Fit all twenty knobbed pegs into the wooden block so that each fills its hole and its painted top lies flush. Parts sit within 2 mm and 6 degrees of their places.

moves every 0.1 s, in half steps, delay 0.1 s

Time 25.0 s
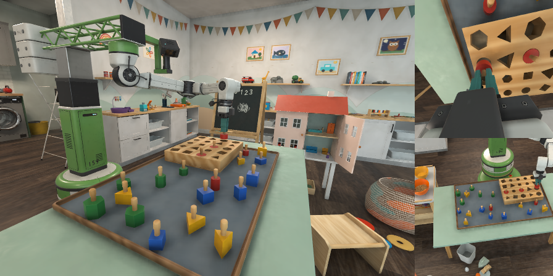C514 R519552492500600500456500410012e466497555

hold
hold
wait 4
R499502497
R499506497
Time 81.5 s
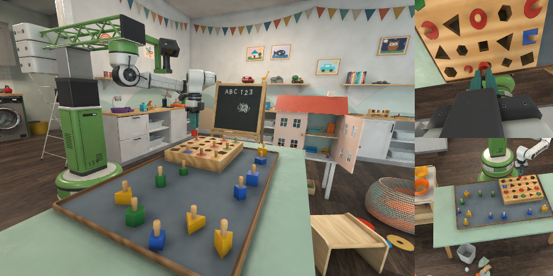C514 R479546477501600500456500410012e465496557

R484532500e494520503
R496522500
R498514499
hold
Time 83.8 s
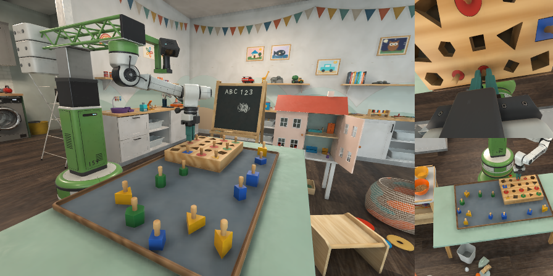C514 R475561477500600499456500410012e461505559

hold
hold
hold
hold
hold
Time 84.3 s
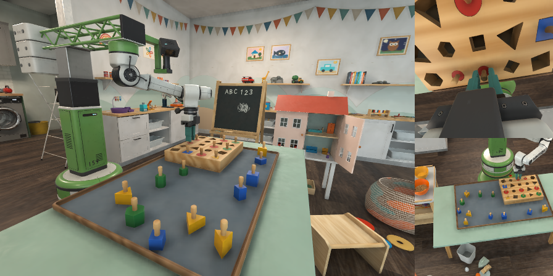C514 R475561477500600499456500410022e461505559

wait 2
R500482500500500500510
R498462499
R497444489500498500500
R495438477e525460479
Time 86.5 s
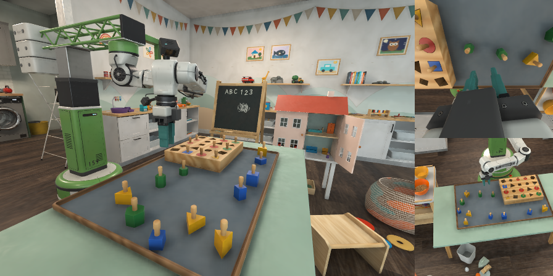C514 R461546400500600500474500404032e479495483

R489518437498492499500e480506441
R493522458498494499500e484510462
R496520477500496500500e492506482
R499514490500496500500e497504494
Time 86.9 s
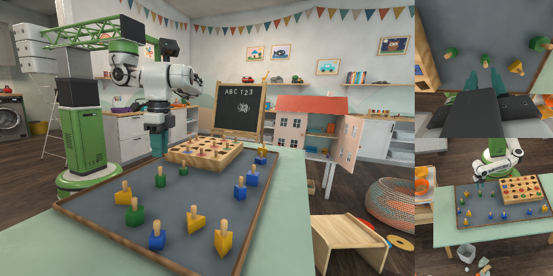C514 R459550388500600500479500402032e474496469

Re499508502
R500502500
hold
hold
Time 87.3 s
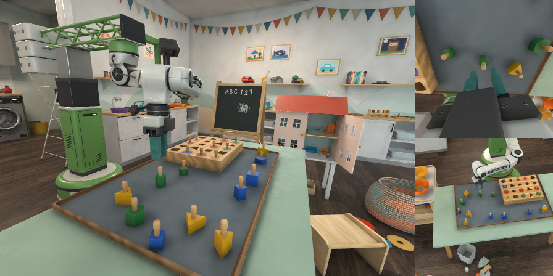C514 R459552387500600500480500402032e474497468

hold
R499518502
R499536502
R500544500500502500500
R500542500500502500484e498516504
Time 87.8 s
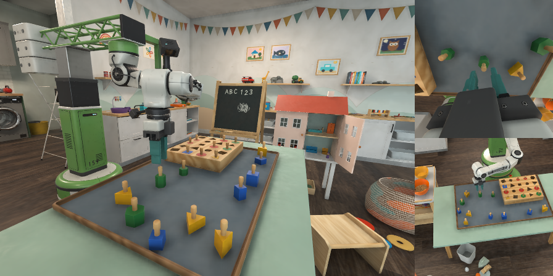C514 R458556387500600500480500402032e473499468

R499534502
R500518500
R500508500
hold
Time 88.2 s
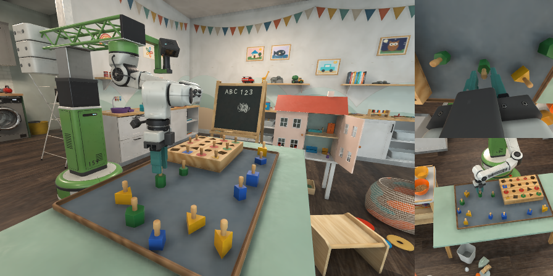C514 R458563387500600500479500402026e473502468

hold
R500498500500500500484
hold
hold
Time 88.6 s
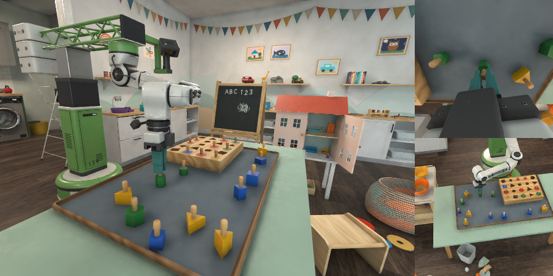C514 R458563387500600500479500402013e473503468

R500500500
hold
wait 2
R500482500
R500462500
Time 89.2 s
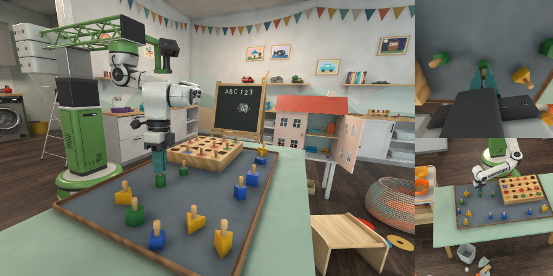C514 R458563387500600500479500402012e473503468

R500438500
R502424505
R513418523500504500500e515454522
R528422545500510500500e522456544
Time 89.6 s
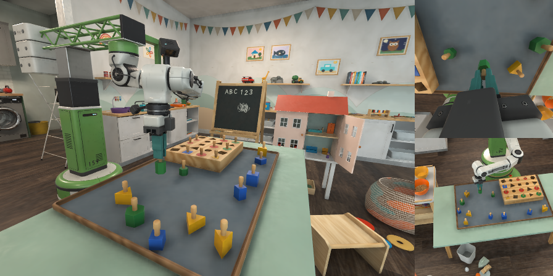C514 R459549388500600500479500402012e474497468

R542446569500516500500e525472566
R553472583500520500500e526488587
R558490591500522500500e521498591
R557496592502522501500e516502593
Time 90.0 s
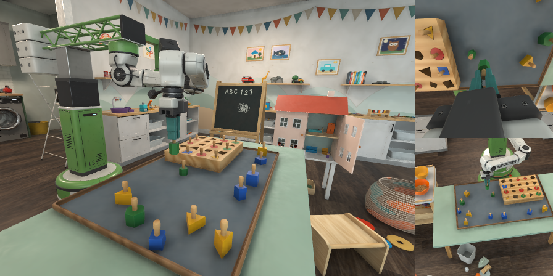C514 R469539403500600499467499406012e479491482

R555502591502522501500e510504594
R557500592500520500500e505500591
R558500591500520500500e500498591
R558500591500522500500e495502588
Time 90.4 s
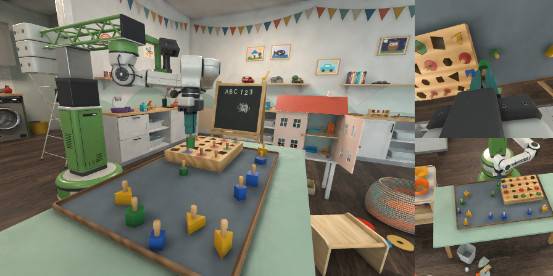C514 R481540423500600499452499412012e482491503

R558504591502522501500e492502582
R556508590502522501500e487504582
R546520575500518500500e486510568
R534532555501512498500e488514548
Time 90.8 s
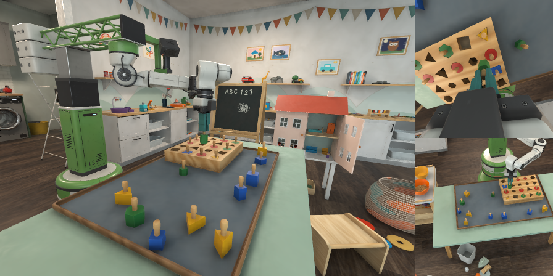C514 R494541442499600500438499421012e480492521

R520536531501506498500
R507532513
R501522503
R500512500
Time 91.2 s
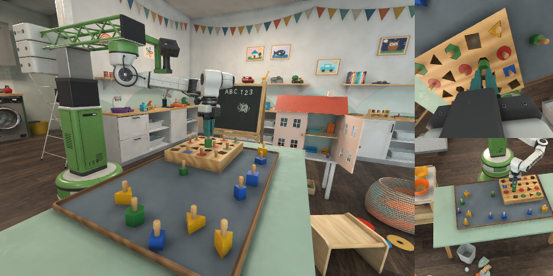C514 R497548448500600500435500424012e478496528

hold
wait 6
R500502500
R500508500
R498514499
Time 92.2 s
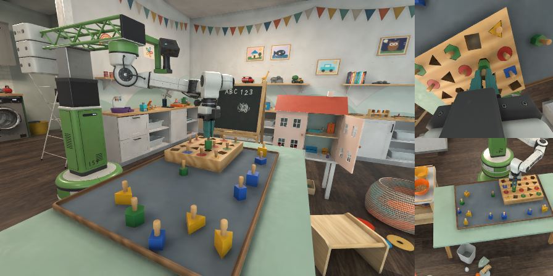C514 R497550448500600500435500424012e478497528

R498518499
R500524500
R500532500
R500534500
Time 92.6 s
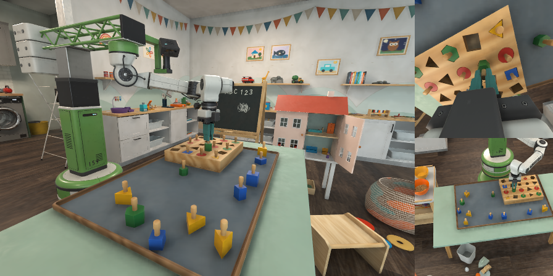C514 R497554448500600500435500424012e478499528

R500532500
R500524500
R500516500e499502502
hold
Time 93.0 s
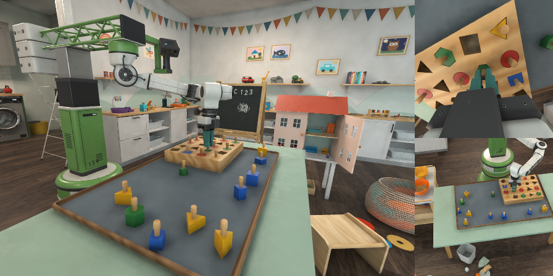C514 R497560448500600500435500424012e477503528

hold
hold
R500502500500500500510
hold
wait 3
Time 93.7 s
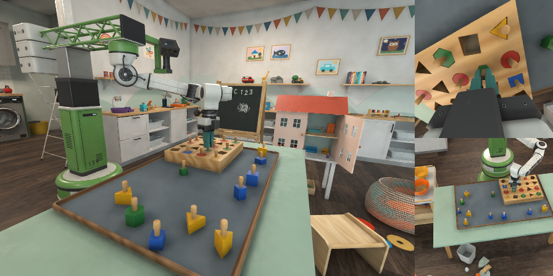C514 R497561448500600500435499424012e477503528

hold
hold
hold
R499482502500500500510
R496464498
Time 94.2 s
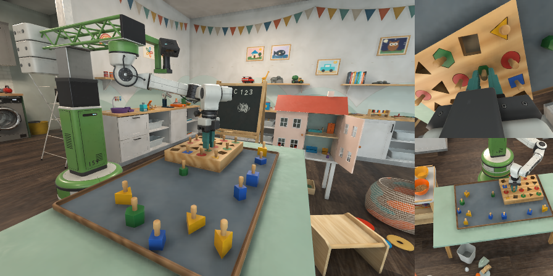C514 R497561448500600500435500424022e477503528

R490448485500496500500
R483444468500490500500
R472456451500484500500
R463474439500482500500e513484446
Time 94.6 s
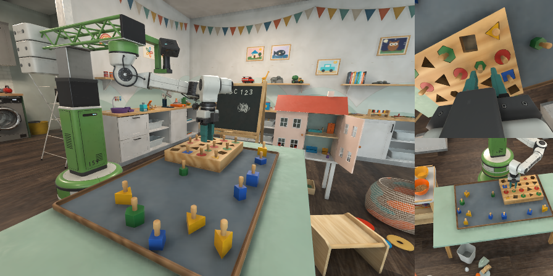C514 R495552445500600500438499421032e479498526

R458490431500480500500e512490440
R459496430500480500500
R459500430500480500500
R459500430500478500500
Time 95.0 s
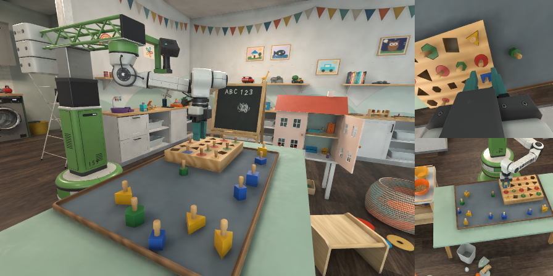C514 R487548431500600500450500413032e481497513

R459504430500478500500
R459506432500480500500e498502433
R467510443500480500500e497500443
R475512459500480500500
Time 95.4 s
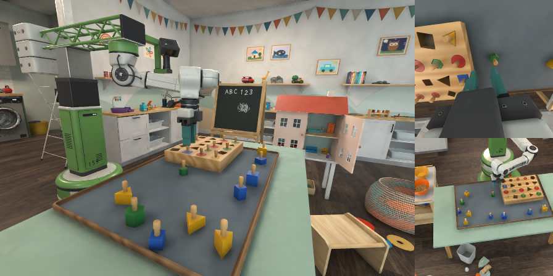C514 R478549416500600500465500406032e481498498

R486512476500484500500
R493510487498488499500
hold
R498502499
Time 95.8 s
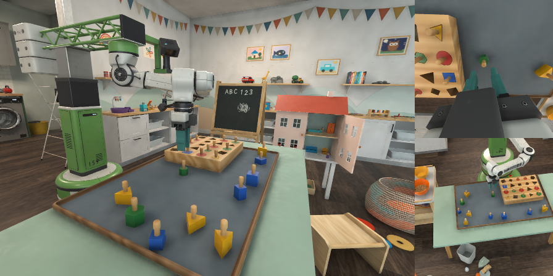C514 R474552409500600500476500403032e480499491

hold
hold
hold
R500514500
R501532503
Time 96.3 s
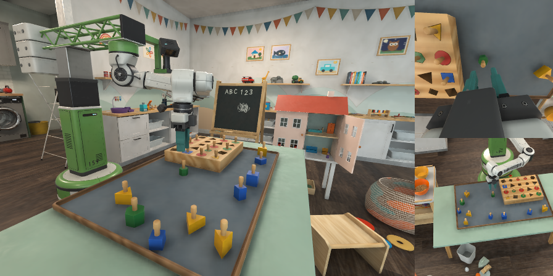C514 R474552409500600500477500403032e480499492

R501540503
R502538501
R500538500
R500536500500500500484
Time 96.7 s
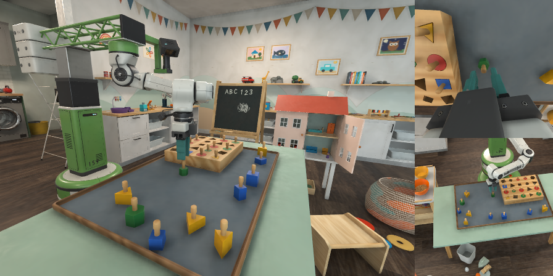C514 R474561410500600500477500403032e479504492

R500528500e497510501
R500520500e499504502
hold
R499502502
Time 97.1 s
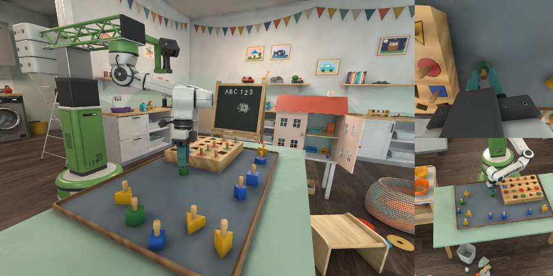C514 R474566410500600500477500403020e478507492

R499498502500500500484
hold
hold
hold
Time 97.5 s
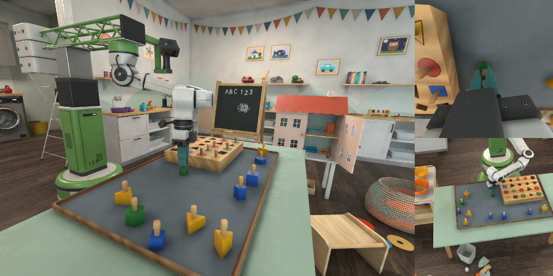C514 R474566410500600500477500403012e478507492

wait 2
R500482500
R500462500
R500440500
R501426503
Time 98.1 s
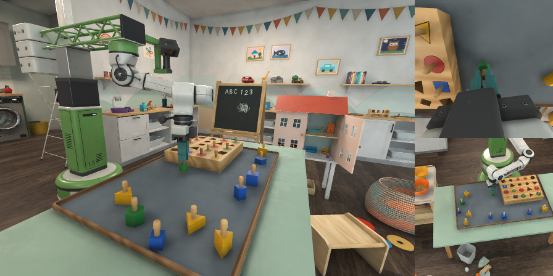C514 R474561410500600500477500403012e479505492

R506418522500504500500e511452517
R514424546502508501500
R521446571502512501500
R525472589500514500500
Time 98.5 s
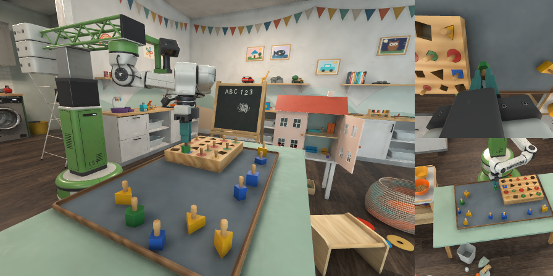C514 R476545416500600500473500404012e481496497

R527488597500516500500e498496597
R529496598502518501500e492496594
R529500598502518501500e486500593
R529500598500516500500e481500594
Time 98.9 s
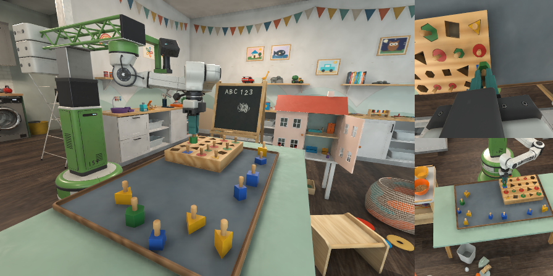C514 R483542437500600500461500408012e481495516

R527500597500516500500e476498590
R527500597502516501500
R527500597502518501500
R529500598500518500500
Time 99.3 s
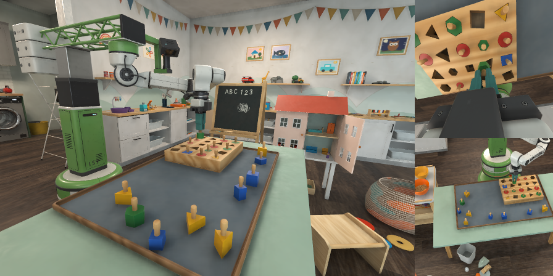C514 R489543458500600500450500413012e476495536

R529502598500516500500e460500578
R527508592500516500500e458498573
R523522579500514500500e463506555
R518534562500510500500e468514542
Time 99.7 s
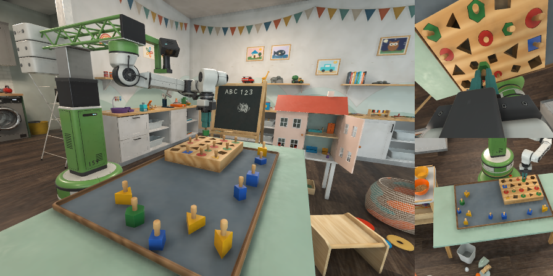C514 R495544478500600500439500420012e467496553

R510536535
R504530514
R501522503
R500512500
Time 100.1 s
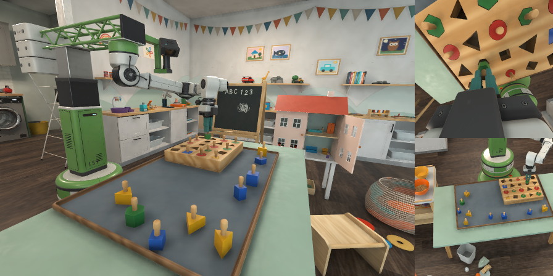C514 R497551485500600500437499422012e462499559

hold
hold
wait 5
R500502500
R500508500
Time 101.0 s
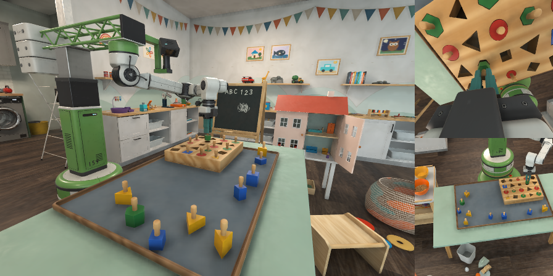C514 R497552485500600500437500422012e462500559

R498514499
R498518499
R500528500
R500538500
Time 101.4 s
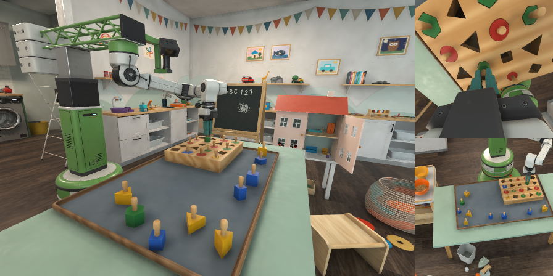C514 R497555485500600500437499422012e462502559

R500530500
R500516500
R500506500
hold
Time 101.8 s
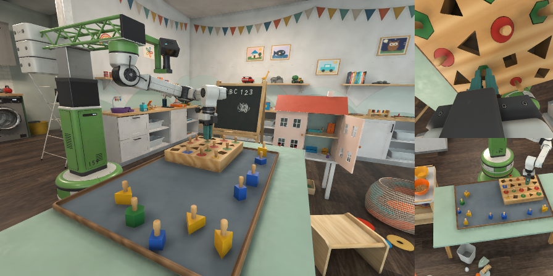C514 R497561485500600500437500422012e461505559

hold
R500502500500500500510
hold
hold
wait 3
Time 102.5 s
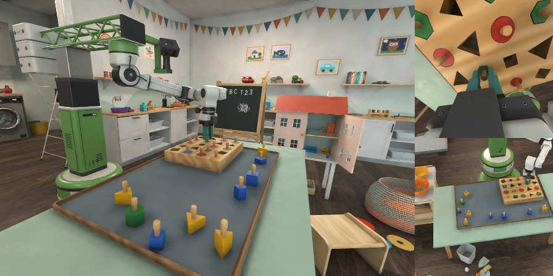C514 R497561485500600500437500422022e461506559

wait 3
R500482500500500500510
R498462499
R496444491501498498500e512462500
R489436478500494500500
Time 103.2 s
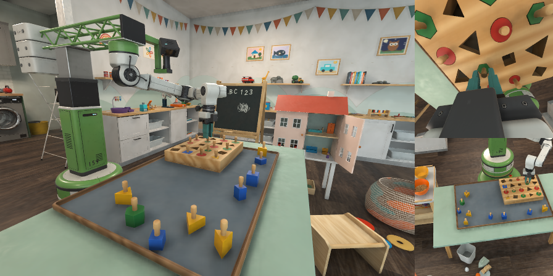C514 R497558485500600500437499422022e462504559

R476446448502492501500
R463464421500490500500
R456482405500488500500
R455494403500488500500e542498423
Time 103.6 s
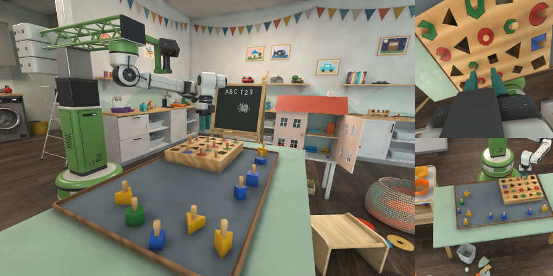C514 R492547474500600500441500419032e468498552

R454500400500490500500e540496417
R453500402500490500500
R453500402500488500500
R453500402500488500500
